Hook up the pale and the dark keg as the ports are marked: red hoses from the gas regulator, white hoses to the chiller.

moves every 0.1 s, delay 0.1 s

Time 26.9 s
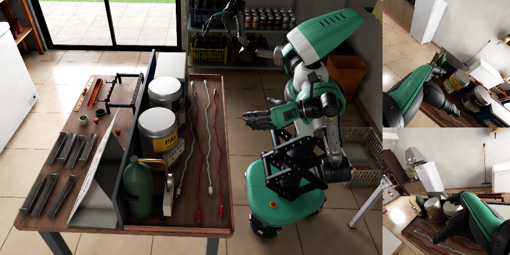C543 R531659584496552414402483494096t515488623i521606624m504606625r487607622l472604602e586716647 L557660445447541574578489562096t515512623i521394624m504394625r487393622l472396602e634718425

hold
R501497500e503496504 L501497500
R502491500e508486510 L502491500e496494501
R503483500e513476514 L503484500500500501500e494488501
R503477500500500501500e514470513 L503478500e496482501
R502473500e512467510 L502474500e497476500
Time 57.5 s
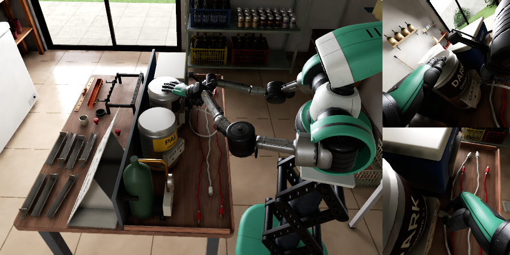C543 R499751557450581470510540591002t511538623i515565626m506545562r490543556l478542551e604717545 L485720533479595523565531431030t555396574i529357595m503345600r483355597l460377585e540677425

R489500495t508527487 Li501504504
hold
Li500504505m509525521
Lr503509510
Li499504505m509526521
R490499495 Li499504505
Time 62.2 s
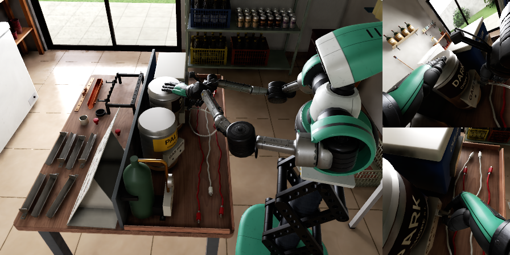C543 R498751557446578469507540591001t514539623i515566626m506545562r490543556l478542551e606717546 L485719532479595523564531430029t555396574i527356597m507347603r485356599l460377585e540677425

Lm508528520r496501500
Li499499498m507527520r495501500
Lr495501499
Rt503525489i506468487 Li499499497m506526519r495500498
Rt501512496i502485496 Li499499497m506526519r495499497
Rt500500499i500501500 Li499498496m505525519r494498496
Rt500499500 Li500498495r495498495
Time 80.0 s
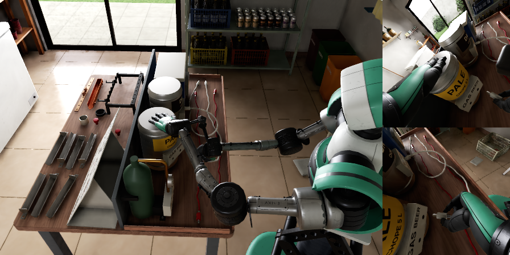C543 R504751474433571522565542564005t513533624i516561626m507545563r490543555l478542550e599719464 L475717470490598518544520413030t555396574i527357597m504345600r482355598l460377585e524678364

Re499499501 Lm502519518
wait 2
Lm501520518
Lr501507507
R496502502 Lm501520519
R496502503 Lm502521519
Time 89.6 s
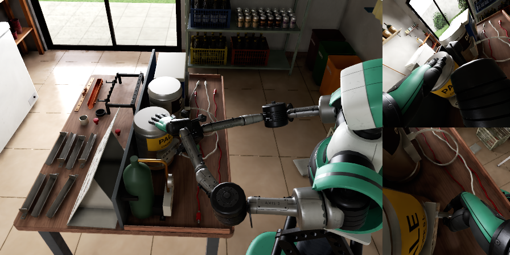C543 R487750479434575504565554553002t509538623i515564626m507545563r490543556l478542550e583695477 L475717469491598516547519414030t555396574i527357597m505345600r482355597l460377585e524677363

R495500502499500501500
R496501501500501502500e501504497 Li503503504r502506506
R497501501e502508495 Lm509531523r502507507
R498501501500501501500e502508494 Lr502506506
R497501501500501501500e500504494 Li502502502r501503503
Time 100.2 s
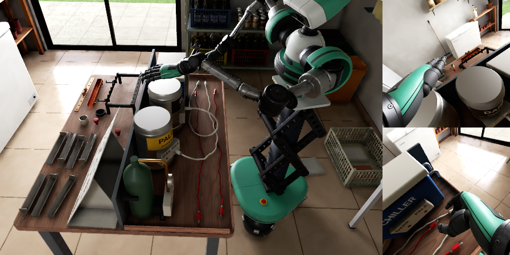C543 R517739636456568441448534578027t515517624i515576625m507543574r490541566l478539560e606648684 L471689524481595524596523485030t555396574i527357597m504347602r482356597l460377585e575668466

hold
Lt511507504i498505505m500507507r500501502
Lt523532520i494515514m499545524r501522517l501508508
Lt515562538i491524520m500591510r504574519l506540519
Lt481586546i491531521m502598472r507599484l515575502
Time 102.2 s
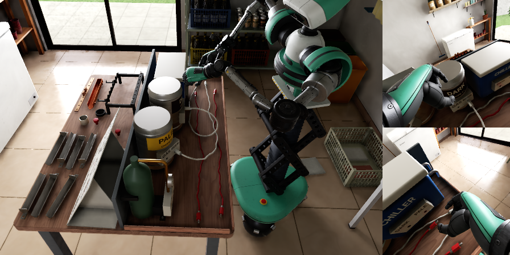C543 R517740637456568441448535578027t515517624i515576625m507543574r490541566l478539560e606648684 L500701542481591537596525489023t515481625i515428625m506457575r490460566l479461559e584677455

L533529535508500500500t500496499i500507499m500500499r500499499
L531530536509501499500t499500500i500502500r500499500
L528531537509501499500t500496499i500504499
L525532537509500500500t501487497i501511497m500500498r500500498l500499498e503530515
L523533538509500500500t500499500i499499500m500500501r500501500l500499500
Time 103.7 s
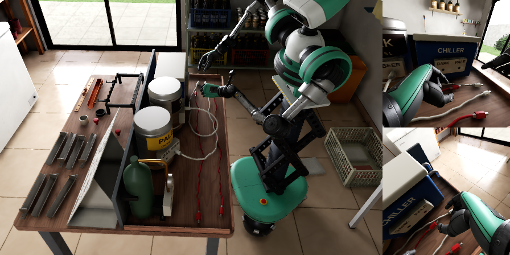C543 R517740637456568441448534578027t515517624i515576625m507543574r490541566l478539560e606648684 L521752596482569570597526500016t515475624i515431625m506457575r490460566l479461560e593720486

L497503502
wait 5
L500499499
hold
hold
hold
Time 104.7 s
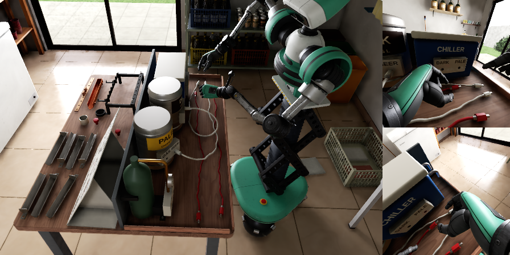C543 R517740637456568441448534578027t515517624i515576625m507543574r490541566l478539560e606648684 L519753597481568571597526500016t515475624i515431625m506457575r490460566l479461560e593721489

L496503502500499498500
L492506505500499496500
L486511510501498494500
L481515514501497492500
L478517516500496491500
L480516515500496491500
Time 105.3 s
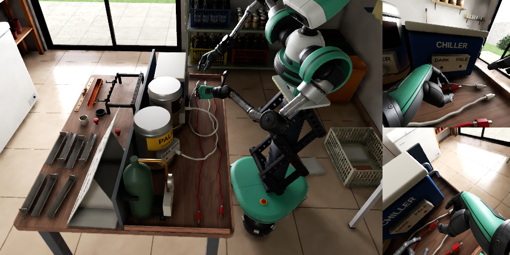C543 R517739637456568441448534578027t515517624i515576625m507543574r490541566l478539560e606648684 L514758600485569571598518503016t515475624i515431625m506457575r490460566l479461560e590719495

L485512511500497493500e488490522
L490508507500498496500e490490513
L495504503500499498500e492492507
L498502501e495495502
L499500500e497497500
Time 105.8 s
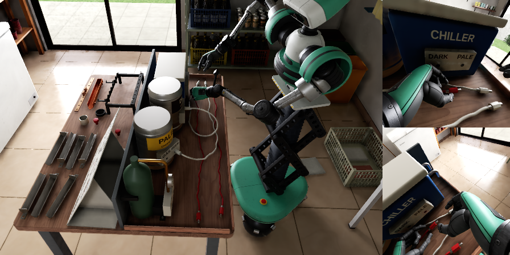C543 R517740637456568441448534578027t515517624i515576625m507543574r490541566l478539560e606648684 L508764606489570570599507508016t515475624i515431625m506457575r490460566l479461560e584715505

hold
hold
hold
L501504495t500496499i500503499
L502508492499499500500t501492499i501507499m500500498r500500499l500500498
L501512494t500497500i500502500m500500499r500500501l500500499
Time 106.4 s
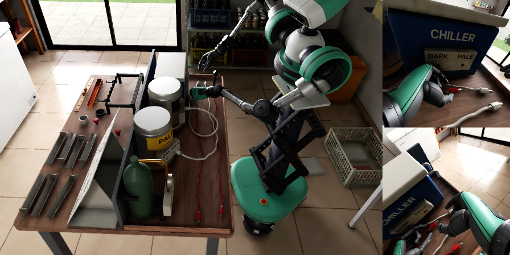C543 R517740637456568441448534578027t515517624i515576625m507543574r490541566l478539560e606648684 L507764605489570570599507508015t515475624i515432625m506457575r490460566l479461560e584714505

L500512499t500495499i500504499m500500499r500500499e500500503
L499508505t499504501i499497501m500500501r500500501l500500501e496496507
L498503509e495495510
L498501510e497496511
L499500510
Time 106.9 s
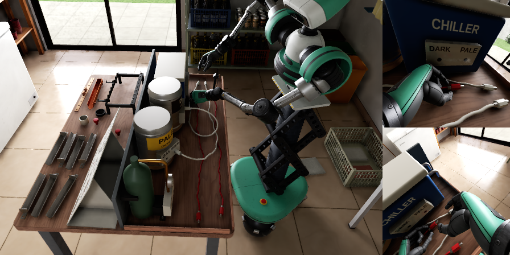C543 R517740637456568441448534578027t515517624i515576625m507543574r490541566l478539560e606648684 L507769606489571570599507509011t515472624i515434625m506457574r490460566l478461559e584714507

L500500510
L500500509
L500500505
hold
hold
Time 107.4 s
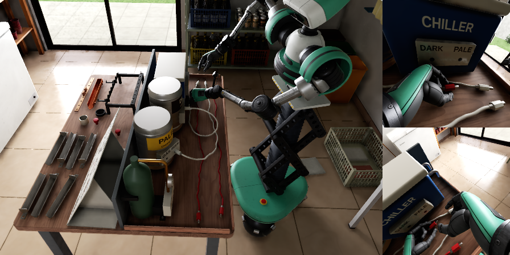C543 R517740637456568441448534578027t515517624i515576625m507543574r490541566l478539560e606648684 L507769610489571570599507509013t515473625i515433626m506457574r490460566l478461560e584714512

L499501500
L499502501
L499502501
hold
Ll501500500
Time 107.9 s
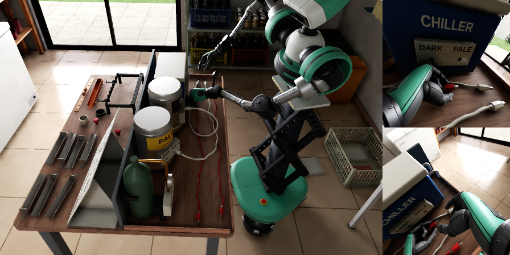C543 R517739637456568441448534578027t515517624i515576625m507543574r490541566l478539560e606648684 L507769610489571570599507509013t516473625i515433626m506457574r490460566l478461560e584713513

hold
Lt499496500i500504500
L500501500500500499500t499494500i501506500
L500501500500500498500i501507500
L499501499500500497500t499494500i501507500
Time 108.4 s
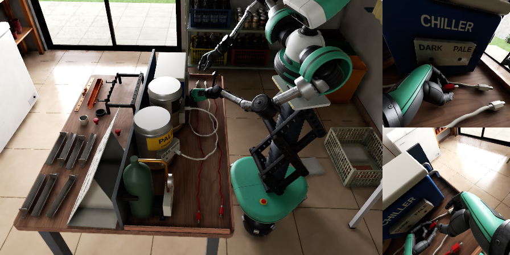C543 R517739637456568441448534578027t515517624i515576625m507543574r490541566l478539560e606648684 L507770610489571570599506509010t516471625i515436626m506457574r490460566l479461560e583713513

L499501499500500497500t499498499i500502499
Lt500485495i502516495m500500499r500500498l500500499
L501500500t502471489i505528488m500500497r500500497l500500497
L501496500t503463483i507536482
L501491500500500501500t503467485i507533484m500500497r500500497
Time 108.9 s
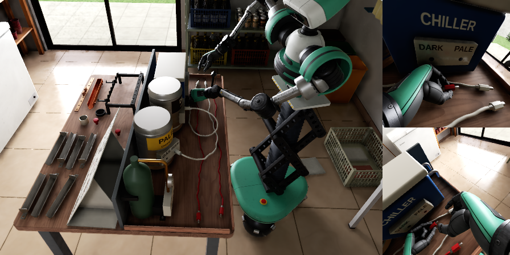C543 R517740637456568441448534578027t515517624i515576625m507543574r490541566l478539560e606648684 L507770610492571570600503509004t516467624i515440626m506457573r490460565l479461558e582712513

L500484500500500502500t502475490i505525489m500500497r500500497l501499497
L500481500500500503500t501482494i503518493m500500497
L500482500m500500497r500500497
L501487500500500502500m500500497r500500497l500500498
L500493500m500500497l500500498e497497496
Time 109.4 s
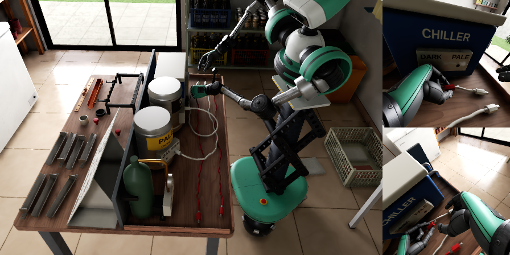C543 R517740637456568441448534578027t515517624i515576625m507543574r490541566l478539560e606648684 L507763610490571570599506509004t516467625i515439626m507457569r490460561l479460554e582712510

Lm500500497r500499497l500500498e498497499
L500499500
Lm500500497l500499499
hold
Rt502501500i500502500 Lm500499498r499499499l500499499
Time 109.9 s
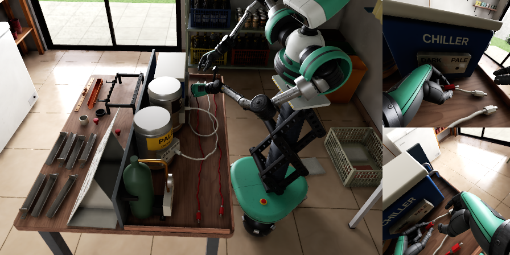C543 R517740637456568441448534578027t515517624i515576625m507543574r490541566l478539560e606648684 L507761610489571570599507509004t516467625i515440626m507456565r491459557l479460552e581711509

Rt524513499i501512500m499500511r500500502
Rt547534488i504540492m498520541r499502525l501499509
Rt551555472i506557479m497570549r495536552l494517537 Lr500498499l500499500
Rt528566457i509551474m499603520r492589539l484557541
Rt496559459i508529480m500587492r494597511l480581516
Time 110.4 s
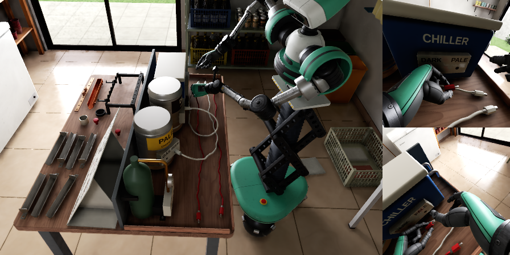C543 R517740637456568441448534578026t559545616i518612619m504561615r489543592l480538572e606648684 L507761610489571570599507509005t516467625i515440626m507455563r490458556l478459551e581711509

Rt485537472i506511490l485566493
Rt488515489i503505495m500513490r500524485l495531485
Rt493504499m500507494r499510491l500509492
Rm500505495r499506493l500505495 L500497499t501483495i503517495
L500492496500499500500t501485495i503516495
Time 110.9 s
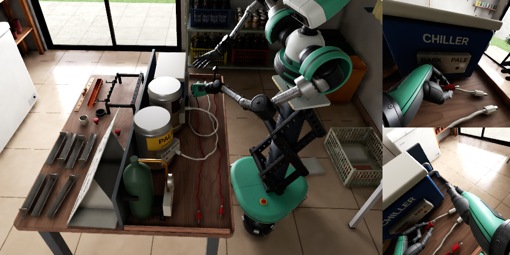C543 R517740637456568441448534578028t558603574i527643597m504650606r483640602l460618589e606648684 L507761610489571570599507509005t516467625i515440626m507455563r490457556l478458551e581711509

Rt501499500 L499484491501498499500i502515495
Rt501500500m500501499 L499474486501497498500t500486496i502514495
Rt499500500 L498465480501496497500t500487496e492489475
Rt499501500 L498459475500495497500t500486496e491486472
R500498497 L498456471500494497500t501483495i503516495e493485470
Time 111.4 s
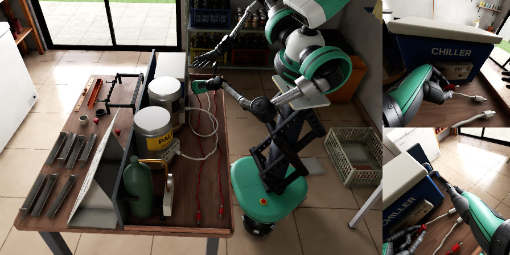C543 R517740637456568441448535578030t557603575i527644597m504654602r482644597l460622585e606648684 L506750605487570570599505513005t516468625i515439626m507455563r490457556l478458551e579709501

R501495492502498501500e502503501 L499456467501493496500t501481494i503518494e496485469
R502490484504495502500e502505502 L500459463501493496500t501479493i503520493e499485468
R503485474505492503500 L501462459501493496500t501478492i503523491e502486467
R504480465507489503500 L501466455501492495500t502476491i505525490e504487466
R505476457509487504500 L501471452502492495500e507488466
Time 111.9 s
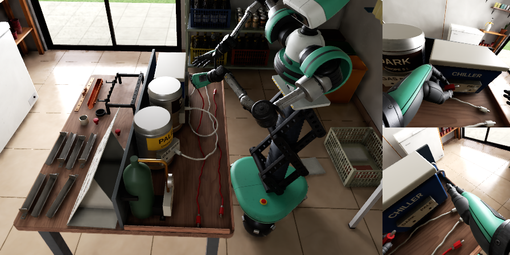C543 R518736631458570442443530576030t556604575i527644597m504654602r482644597l460622585e607649684 L505729587483570569597498525004t516467625i515439626m507455563r490457556l478458551e577701485

R504473453510486504500 L502476450502492495500i505524490e511489465
R503472450510485505500 L503479448501491495500t501477491e513489466
R502474450510485505500 L503482447501491495500e516490466
R500476449510485505500 L503485447501491495500e518490467
R498477449510485505500 L504489446501491494500e521490468
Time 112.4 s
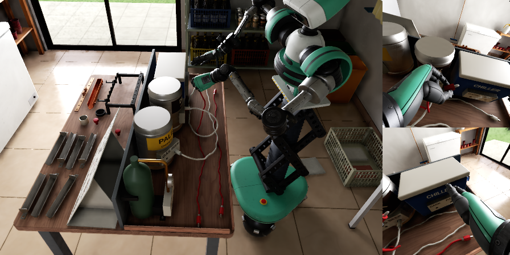C543 R519723606468578446424513563030t556604575i527644597m504654602r482644597l460622585e600662684 L506716561478570568591489540004t516467625i515440626m507455563r490457556l478458551e583696467

R496479448510485505500 L505495445501491494500e524491469
R494481448510484505500e460556463 L504501444501491494500e526492471
R493483447511484505500e457542457 L502508445501490494500t500479492i504522491e527493474
R491484447511484506500e457529454 L499513447502490495500t500481493i504520492m500499500e525494479
R489486447510485506500 L495518449502491495500t499487496i502514495
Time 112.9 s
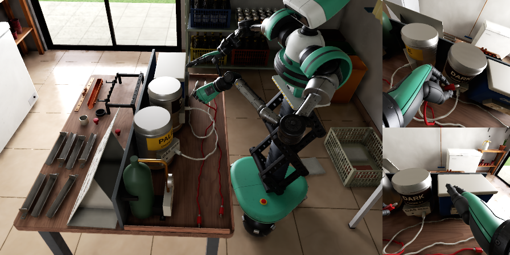C543 R516713580476585454409497541030t556604575i527644597m504654602r482644597l460622585e581693670 L507714533474571566581480555004t517467625i515440626m507455563r490457556l478458551e595692451

R487489448510485505500 L491521450501491495500t499488497i502512496
R486490448510485505500 L490521451501491495500
R484492448510485505500 L490522451501491495500
R482495449510485505500 L490521450501491495500
R480497449510485505500e477489457 L490522451501491495500
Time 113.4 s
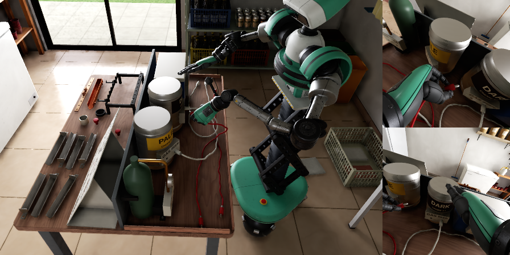C543 R509708553481592465402484512030t556604575i527644597m504654602r482644597l460622585e561699644 L502724506469571563569471567006t516468625i516439626m507455563r490457556l478458551e605690444

R479498449510485506500e480486458 L490522451501491495500
R477500449510485506500e484487457 L489522451501491495500
R475502449509485505500e487486456 L487524453501491495500
R474504450509486505500 L485525454501491495500
R473505451509486505500 L483526456501491496500t499487496i502513496
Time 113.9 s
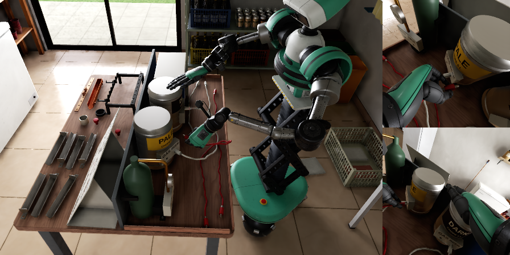C543 R497707527481596479405477480030t556604575i527644597m504654602r482644597l460622585e551692621 L496737480466573559554464576006t516468625i516439626m507455563r490457556l478458551e607690443

R473506454508487505500 L483526458501492496500t499484495i502515495e486504509
R474507461506489504500 L484525464501493497500t500482494i503518494e484503510
R477510471504492503500 L485519474500494498500t500480493i503520493
R482516483 L487511488t501478492i504522491
R488520492 L489504499499498499500t501476491i503524490
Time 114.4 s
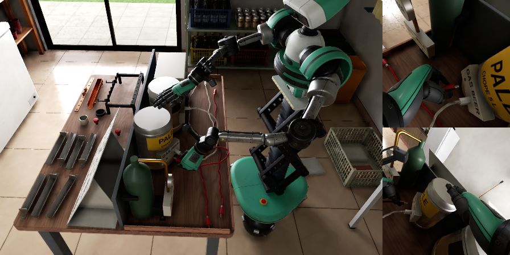C543 R483711505479597490413477456030t556604575i527644597m504654602r482644597l460622585e549683598 L487750460463574556541459581005t516467625i516439626m507455563r490457556l478458551e600693448

R493522498 L493500503t501478492i503522491
R496521500 L496499502t501485495i496516494
R498519500 Lt506487496i491512495
R500518500r500499501 L500500500t509489497i494511496
R499520501i500499501r501499502 Lt508487496i500511496
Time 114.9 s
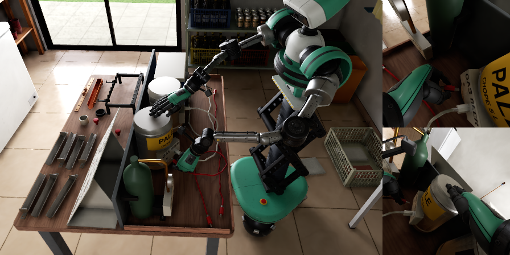C543 R479720503478597488414475456031t556604575i527644596m504656599r482645596l460622585e551686594 L484751460463575555539459582005t512468625i517440626m507455563r490457556l478458551e596693451

R499520501m501496505r501499502 Lt504486496
R498518501m501494507
R498516501i501495505l501499501 Lt499488497
Ri501494507r501496506l501498502
Rr501495507l501498503
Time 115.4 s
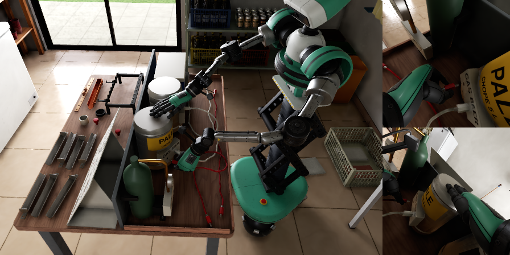C543 R479723503473595486415470456034t556604574i526648591m504659595r482649591l460624583e552689595 L484751460463575555540459582005t519467625i515439626m507455563r490457556l478458551e597693451

Ri501495506m501492510r501494508l501498502
Ri501494507m501491510r501493509l501498503
Rm501491511r501492509l501497504 L497502499
Ri501493508m500490512r501492510
Ri501493508m500489513r501491510l500497504
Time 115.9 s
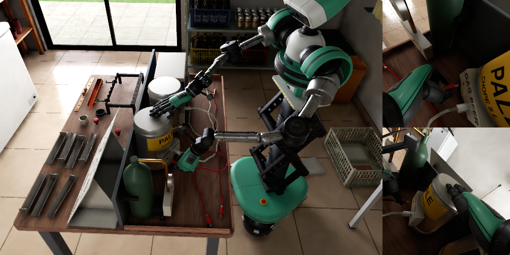C543 R479723502473595486415469456034t556604574i527647592m505658595r482649592l460624584e552689595 L484751460463575555540459582005t518467625i515439626m507455563r490457556l478458551e596693451

Ri500493509m500489513r501490511l500498503
Ri500492509m500488514l500498502
Ri500492509m500487514r500489512l500497503 Lt499488496
Ri500490511m500486515r500488512l500498502 L498501499500501500500
Ri500491510m500484516r501488513 L497501498501503501500
